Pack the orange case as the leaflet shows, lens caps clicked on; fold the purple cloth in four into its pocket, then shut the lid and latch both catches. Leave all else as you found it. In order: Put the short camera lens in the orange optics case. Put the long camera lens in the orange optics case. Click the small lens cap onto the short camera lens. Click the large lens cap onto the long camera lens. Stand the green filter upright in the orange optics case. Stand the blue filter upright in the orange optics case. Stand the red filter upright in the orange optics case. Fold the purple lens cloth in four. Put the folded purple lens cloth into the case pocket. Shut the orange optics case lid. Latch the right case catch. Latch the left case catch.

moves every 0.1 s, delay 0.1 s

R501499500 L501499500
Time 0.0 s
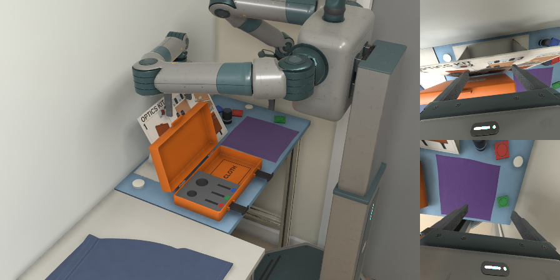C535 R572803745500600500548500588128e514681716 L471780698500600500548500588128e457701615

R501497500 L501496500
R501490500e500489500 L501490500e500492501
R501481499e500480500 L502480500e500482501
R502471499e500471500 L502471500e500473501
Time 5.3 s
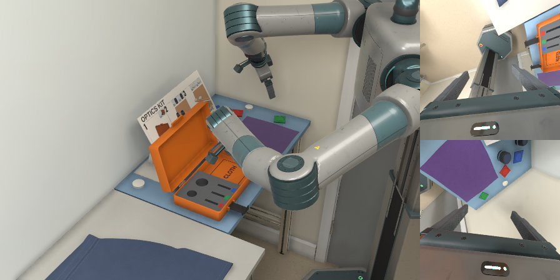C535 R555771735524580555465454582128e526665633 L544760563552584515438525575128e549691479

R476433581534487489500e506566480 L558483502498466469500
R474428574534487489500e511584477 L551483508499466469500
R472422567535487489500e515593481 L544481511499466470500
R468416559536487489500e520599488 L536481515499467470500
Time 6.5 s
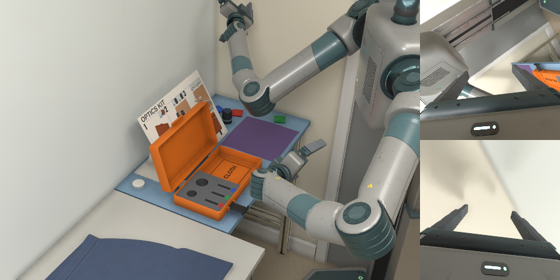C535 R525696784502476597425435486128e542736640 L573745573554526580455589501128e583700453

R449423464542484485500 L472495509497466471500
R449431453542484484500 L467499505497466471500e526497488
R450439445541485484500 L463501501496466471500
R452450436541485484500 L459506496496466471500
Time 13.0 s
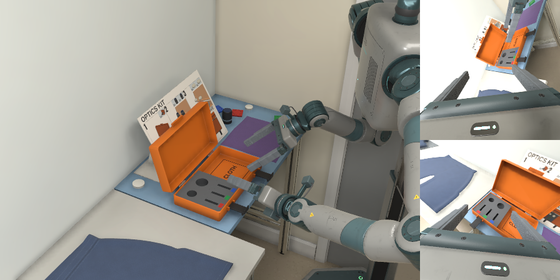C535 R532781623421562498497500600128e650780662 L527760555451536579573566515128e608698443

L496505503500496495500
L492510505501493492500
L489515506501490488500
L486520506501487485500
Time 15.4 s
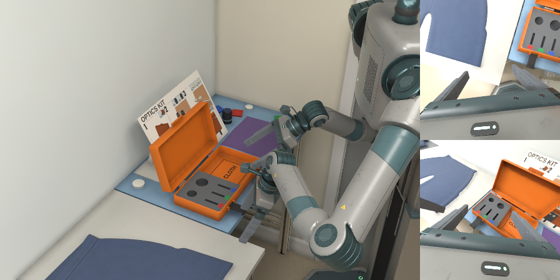C535 R532781623421562498497500600128e650780662 L527801561465594505506496600128e574734476

L508499500497493497500
hold
hold
hold
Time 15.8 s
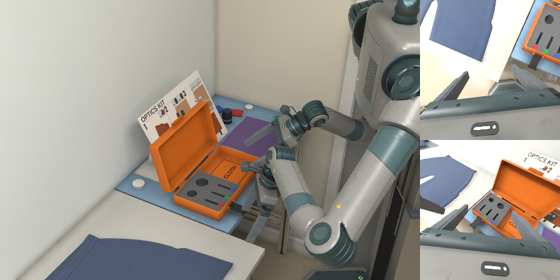C535 R532781623421562498497500600128e650780662 L530802561469595499496500600128e573737480

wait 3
L502499501
hold
hold
B500500499
B501500493
B502499483
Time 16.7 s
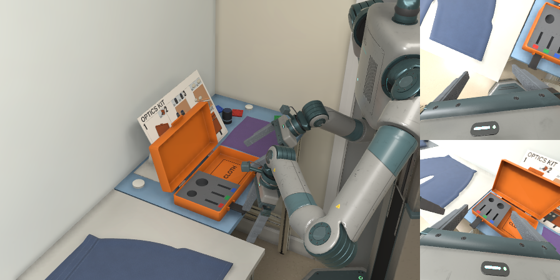C535 R532781623421562498497500600128e650780662 L530802561469595499496500600128e572737480

B503499472
L500499502 B505498462
B506498453
B507497445
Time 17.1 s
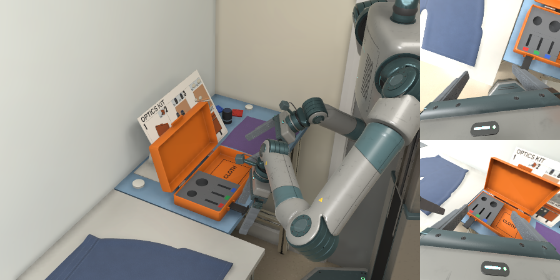C535 R532781633421562505506500600128e652780662 L525802572469595502504500600128e562737486

B507497437
B508496431
B508496425
B509496420
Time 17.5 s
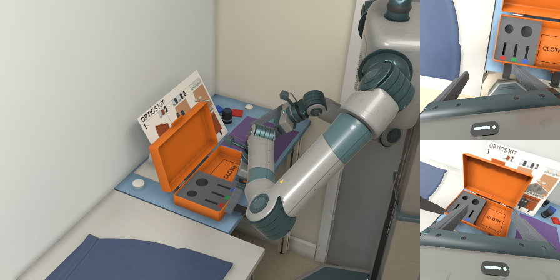C535 R536781655424562519524500597128e659780661 L518802596470595507522500597128e540737504

B510496417
B510496415
B510496414
B510496415
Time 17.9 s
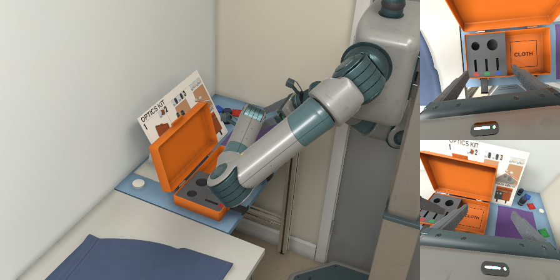C535 R547782682430562537546500589128e668780659 L515802629472595514545500589128e515737533

B510496417
B509496419
B508496423
B508496429
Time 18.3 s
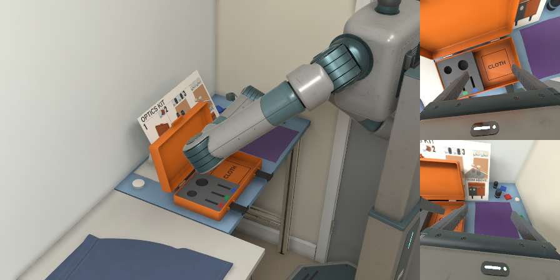C535 R564781705441562552566500575128e676780654 L520802661476595520565500576128e498737568

B508496436
B507497443
B506498451
B505499460
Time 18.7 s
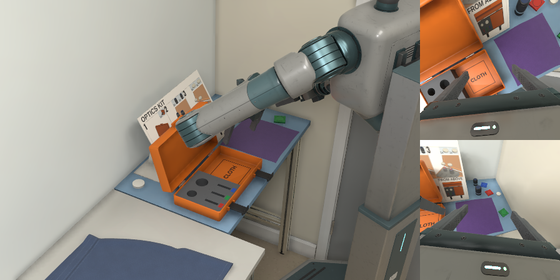C535 R580782719451562562578500563128e681780649 L529802684480595524577500564128e490737599

B503499469
B502499479
B501499489
hold
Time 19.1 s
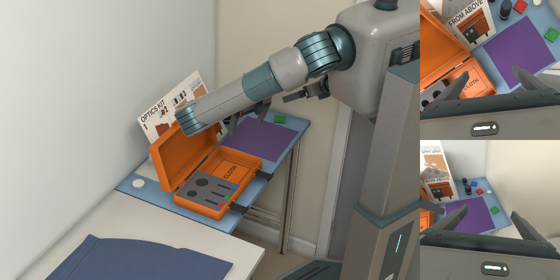C535 R588781725456562565583500556128e684780646 L534802693482595526582500557128e488737614

hold
hold
R508509497495500496500 L505499523502495501492
R515519495489500493500 L509499546503490503484
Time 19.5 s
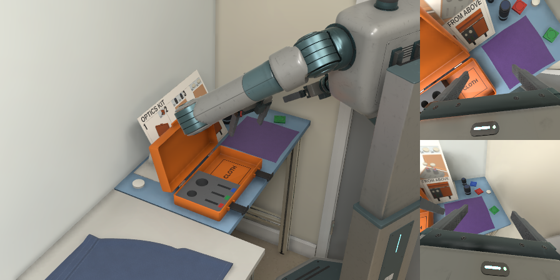C535 R588781725456562565583500556128e684780646 L534802694482595526582500557128e488737615

R521528493484500490500 L514498567504485504500
R524531493482500489500 L516498576505483504492e538516570
R524532491482500488500 L513498578505482505500
R524531489482500487500 L508498577506482505490
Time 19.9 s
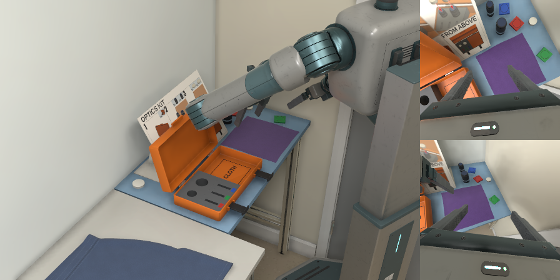C535 R594790723463575555583500556128e682781647 L538802713475593526573500569104e496742630

R524531488482500487500 L499501575505481506500
R523529489482500488500 L489503574506480507490e541499558
R517521492487500491500 L476507570505479507500e537495552
L463510565505479508492e532491546
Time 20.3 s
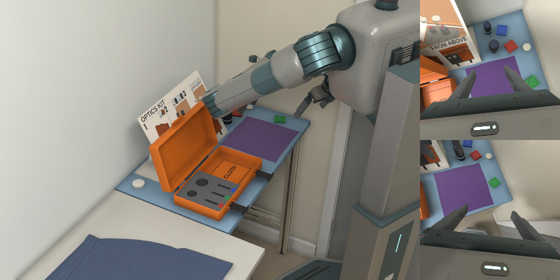C535 R601799720474588540583500556128e679781650 L537803736464590524557501582084e509744650

L451513556505480507500e527490539
R502500498498500499500 L442515547505481507492e523489534
L435516540504482507500e521487531
R500499499 L433517535504482507492
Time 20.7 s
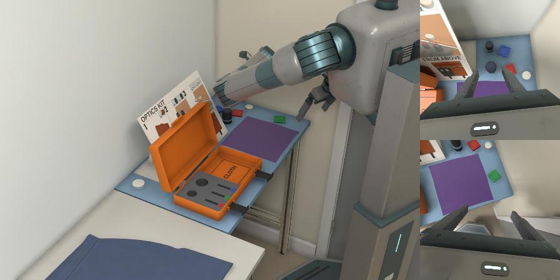C535 R602801719477591535583500556128e678782651 L522807754453586518538501593068e519741664

L435515531503484507500
L441514527503486506500
L450511522502489505500
R501499499 L466507514502492504500
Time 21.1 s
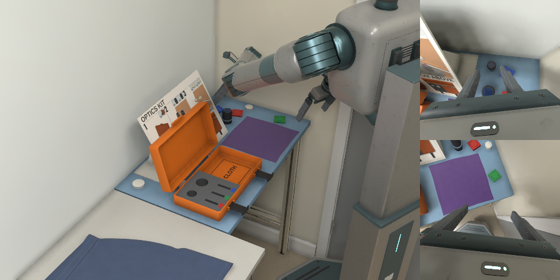C535 R602801719477591535583500556128e677782651 L503812764445583511521501598060e527736674

hold
hold
hold
hold
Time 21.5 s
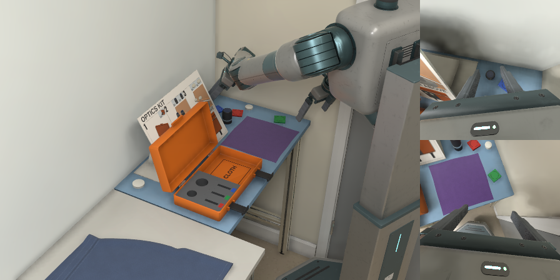C535 R602801719477591535583500556128e677782651 L497814767442581509515500599060e533733680

hold
L498514498
L497527497500501500500
L498533496
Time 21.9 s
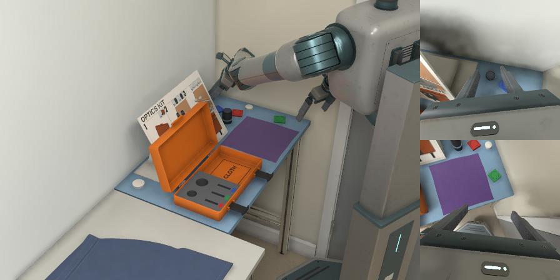C535 R602801719477591535583500556128e677782651 L496816767442581509515500599060e533733680

L499528497
L500517498
L501509498
hold
